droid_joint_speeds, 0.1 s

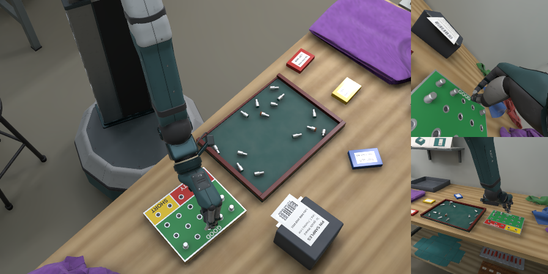R joints -1 82 75 -33 -11, 754 17 67, 35 -11 -93, 93 16 33, 1, tips 14 36 125, 16 58 126, 6 44 66. Torso joints 840. Camera 1164 -145 1133, -50 19 -84, 38 93 -1

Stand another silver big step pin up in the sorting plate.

[0.08, 0.00, -0.03, 0.17, 1.44, 1.00, 0.000, 0.020, 0.000, 0.000, -0.010, 0.001, 0.000, 0.000, -0.010, 0.000]
